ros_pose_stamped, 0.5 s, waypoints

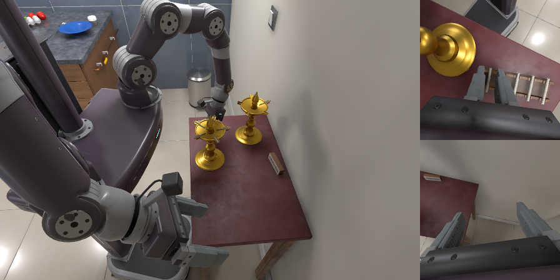R 366 -216 380, 74 24 -63, 51 -81 28, 94. L 253 353 63, -23 -36 -90, -54 82 -19, 22. Base. Camera 394 -364 795, -12 66 -74, 98 19 1
right_pose: {position: {x: 0.3656, y: -0.2156, z: 0.3804}, orientation: {x: 0.850, y: 0.304, z: 0.429, w: 0.011}}
right_gripper: {position: 0.0940}
left_pose: {position: {x: 0.2526, y: 0.3531, z: 0.0629}, orientation: {x: 0.264, y: -0.939, z: 0.147, w: 0.163}}
left_gripper: {position: 0.0220}
base: {forward: 0.0000, left: 0.0000, turn_left: 0.000}

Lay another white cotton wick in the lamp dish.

right_pose: {position: {x: 0.3659, y: -0.2155, z: 0.3803}, orientation: {x: 0.850, y: 0.304, z: 0.429, w: 0.011}}
left_pose: {position: {x: 0.2542, y: 0.3505, z: 0.0319}, orientation: {x: 0.264, y: -0.939, z: 0.147, w: 0.164}}
left_gripper: {position: 0.0130}
base: {forward: -0.0001, left: 0.0001, turn_left: 0.000}
